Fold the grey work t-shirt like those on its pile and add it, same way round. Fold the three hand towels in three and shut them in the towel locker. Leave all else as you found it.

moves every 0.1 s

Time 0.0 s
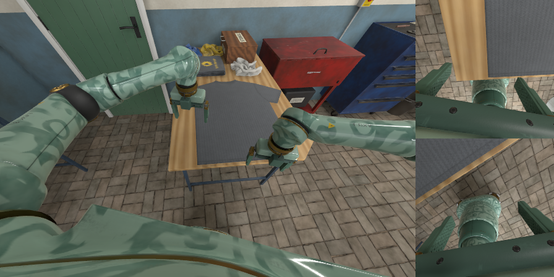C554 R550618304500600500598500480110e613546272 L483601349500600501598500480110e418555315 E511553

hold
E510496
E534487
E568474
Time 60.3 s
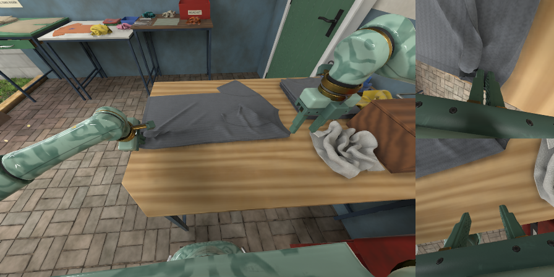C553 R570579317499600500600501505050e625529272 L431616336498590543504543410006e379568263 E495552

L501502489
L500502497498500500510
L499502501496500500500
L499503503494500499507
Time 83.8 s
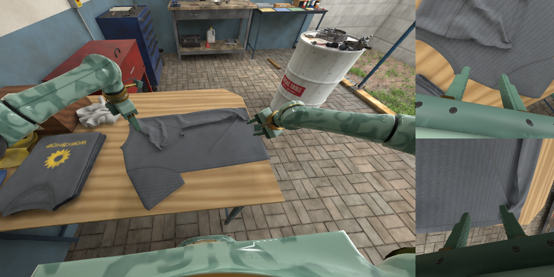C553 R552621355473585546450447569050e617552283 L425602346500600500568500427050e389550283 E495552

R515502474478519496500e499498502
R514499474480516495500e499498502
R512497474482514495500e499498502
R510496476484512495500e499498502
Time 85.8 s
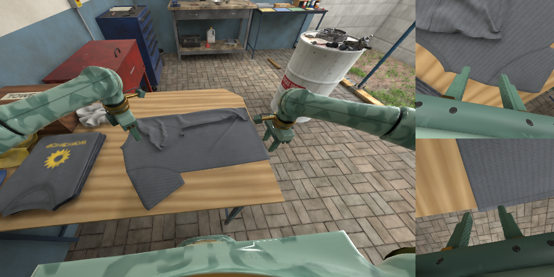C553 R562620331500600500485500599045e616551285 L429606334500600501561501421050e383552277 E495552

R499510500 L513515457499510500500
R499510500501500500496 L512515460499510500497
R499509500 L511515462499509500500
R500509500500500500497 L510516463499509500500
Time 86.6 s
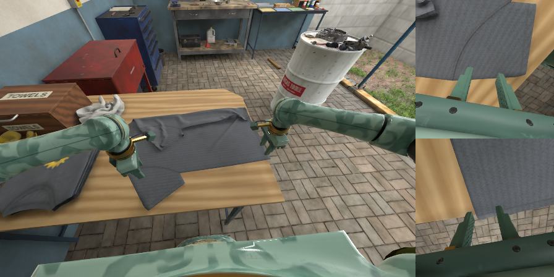C553 R562628331500600500484500599038e614555285 L438619302500600500537500407040e375559265 E495552

R499509500 L507518472499508500500
R500509500 L507519474499508500497
R500509499 L506520476500508500500
R500508500501500500500 L505520478500508500500
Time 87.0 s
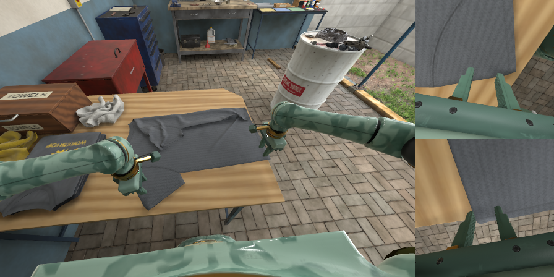C553 R562632332500600500484500599034e613557285 L441628291500600500525500403037e375564261 E495552

R499508500 L504521480500508500500
R499508500500500500497 L504520482500507500500
R500505499 L502512489500504500500
L501504496
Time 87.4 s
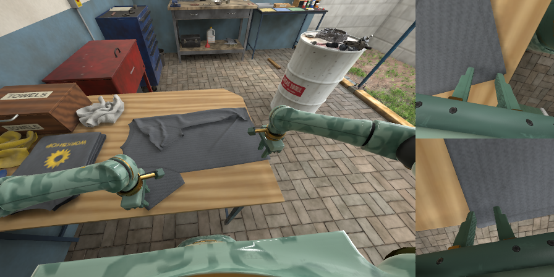C553 R561636332500600500484500599031e612559285 L442635284500600500516500401037e375569258 E495552

R500500500
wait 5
L500500500
hold
L500500500
hold
hold
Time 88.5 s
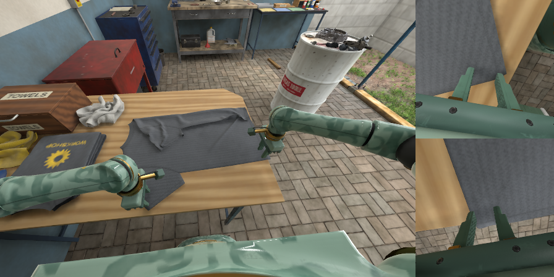C553 R561636332500600500484500599031e612559285 L442636284500600500516500401037e375569258 E495552

R501502498 L500502500
R502504497 L501505500
R502506497 L501506499
R502506497 L501506499
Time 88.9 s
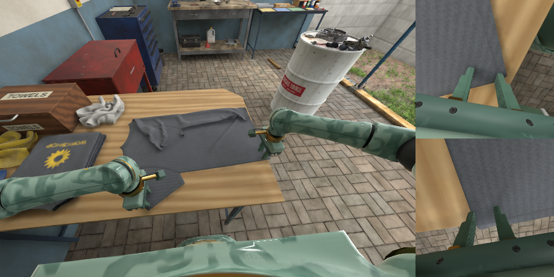C553 R562638331500600500484500599031e613560285 L442638284500600500516500401037e376570258 E495552

R502506496 L501505499
R502505497 L501505499
R501503498 L501503500500500500497
L500502499500500500496
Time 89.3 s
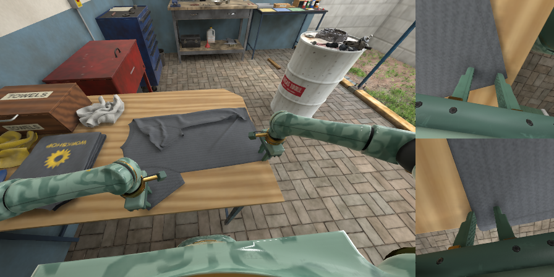C553 R563640330500600500484500599031e613561284 L443639285500600500516500401033e376571258 E495552

L500502499500500500508
L500502499
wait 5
R500500501
hold
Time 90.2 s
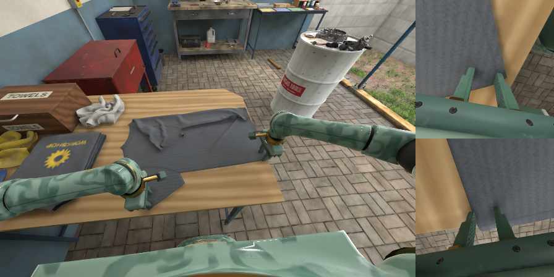C553 R563640330500600500484500599031e613561284 L443639284500600500516501401035e376571258 E495552

hold
hold
R500501500
R500502501
R501502501
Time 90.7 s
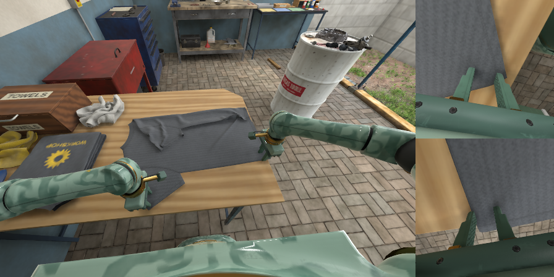C553 R563640330500600500484500599031e613561284 L443639284500600501516501401035e376571258 E495552

R501503501
hold
hold
R501503501500500500496 L500502501499500500495
R501503503500500500490 L500502502499500500490
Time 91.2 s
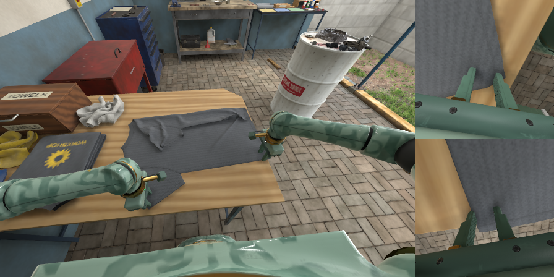C553 R563640331500600500484500599028e613561285 L443639285500600500516500401030e376571259 E495552

R500503503 L499502503
R500503502500500500495 L499502503500500500493
R500503503 L499502504
R500503503500500500494 L499502504500500500494
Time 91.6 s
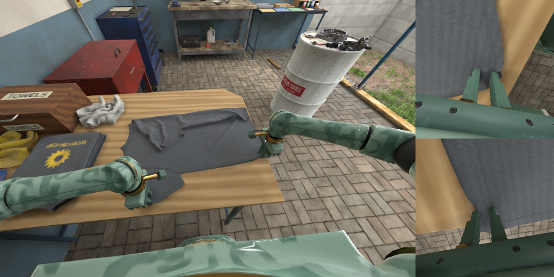C553 R563640332500600501484499599017e612561285 L443639286500600500516500401018e376571259 E495552

R500503503 L499502504
R500503503499500500497 L499502504500500500496
R500503503 L499502504
R500503502500500500495 L499502504500500500495
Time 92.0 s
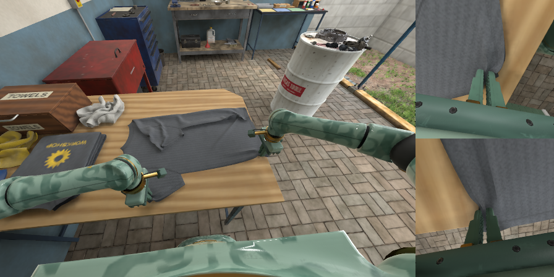C553 R563640333500600500484500599007e611561286 L443639287500600500515500401007e377571259 E495552

R500503503 L499502504
L499502504
R500503502
hold
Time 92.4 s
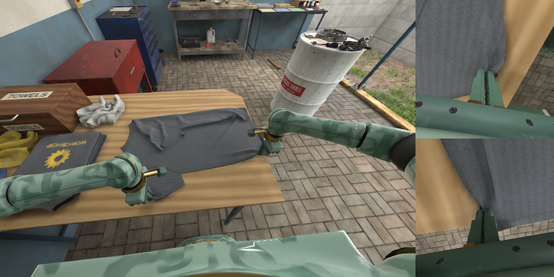C553 R563640334500600500484500599002e611561286 L442639288500600500515500401004e377570260 E495552

L499502501
hold
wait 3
R500499502 L498492508
R500495503 L497481516
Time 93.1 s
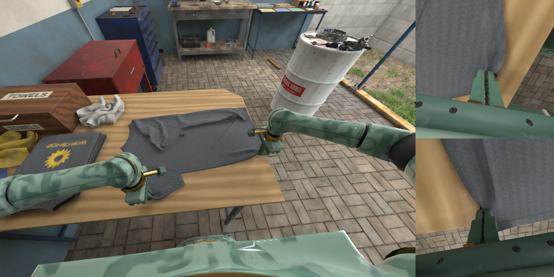C553 R563640334500600500484500599002e611561286 L442638289500600500515500401004e377570260 E495552

R499492504 L497476520
R499490504 L497475519
R499491504 L497475520
R499492505 L497476521
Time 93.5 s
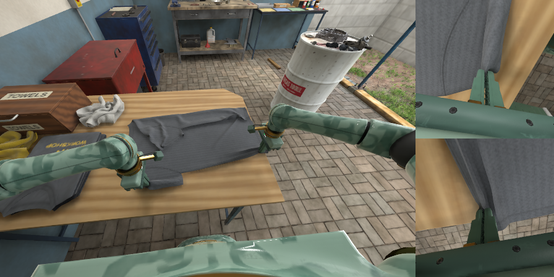C553 R562636336500600500484500599002e611560287 L441627298500600500515500401004e376564264 E495552

R499492506499500499500 L497475522
R499492507498500499500 L496474522
R499492507498500500500 L496473523
R499492508498500500500 L496472523
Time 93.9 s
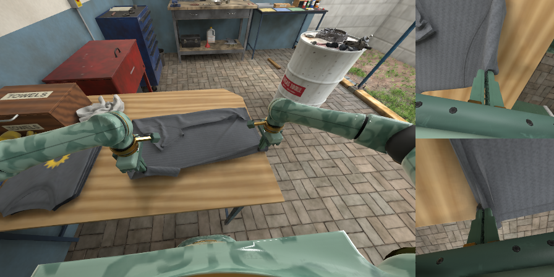C553 R562633339500600498484502599002e609559289 L439616307500600500515500401004e377558269 E495552

R499492509498500499500 L496471524
R498493509498500499500 L497473525
R498494509498500500500 L496476525
R498494509498500500500 L496479525
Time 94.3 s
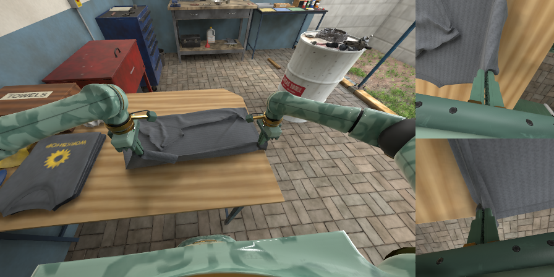C553 R561630343501600495484505599002e606558292 L437605318500600500515500401004e380552274 E495552

R499496509498500500500 L496485524
R499498509497500499500 L496491523
R499499508497500499500 L496499522501500500500
R498500508497500499500 L496505522502500500500
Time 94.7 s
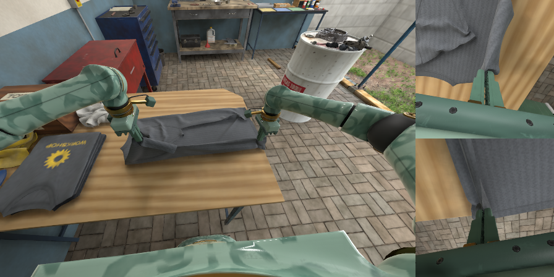C553 R560629347502600490485510598002e601557296 L436601328500600500515500401004e383550278 E495552

R499502508496500499500 L496511522502500500500
R499504507496500499500 L496516522503500500500
R499505507496500499500 L496521522
R498504507496500500500 L497522520503500501500
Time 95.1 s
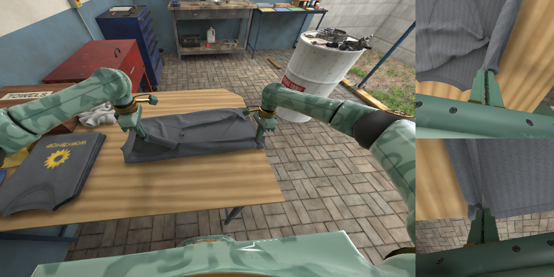C553 R560631350503599484485516598002e595558299 L434607338500600502515502401004e387554281 E495552

R499504506497500499500 L497522520
R499504506497500499500 L497521519503500500500
R499504506497500499500 L497520519503500500500
R499504506497500499500 L496518519504500501500
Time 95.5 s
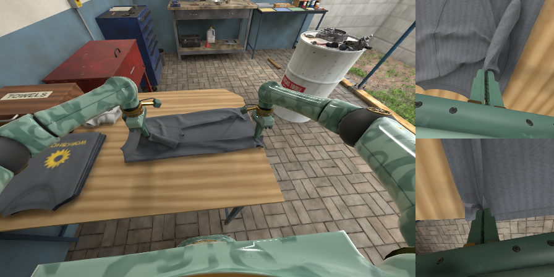C553 R560632353503598479485521597002e589559302 L433616347499600505515505401004e393559283 E495552

R499504505497500499500 L497518518504500501500
R499504505496499500500 L497518518504500501500
R499504505497500500500 L497518518504500500500
R499505505497500499500 L497518517504500500500
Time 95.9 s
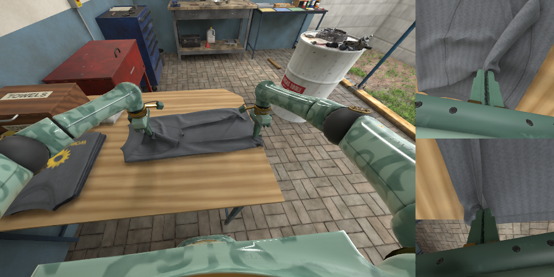C553 R559634355504596474485527595002e581561305 L432624355498600509515509402004e398563285 E495552

R500505504497500499500 L498517516504500501500
R500504503497500499500 L498516515
R500502502 L499510509502500500500
hold
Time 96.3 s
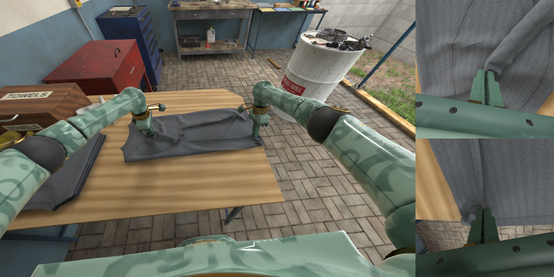C553 R559636357505595469485531594002e573562306 L431630361498599513515513402004e403566287 E495552

hold
hold
hold
L500500500
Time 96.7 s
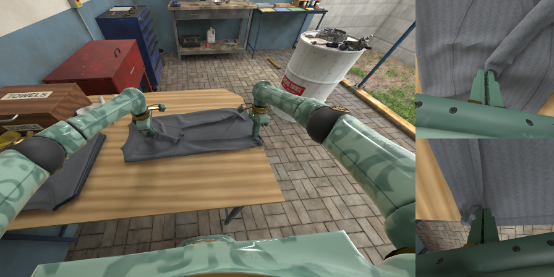C553 R559636357505595470485531594002e573562306 L431630361498599513515513402004e403566287 E495552

hold
hold
hold
hold
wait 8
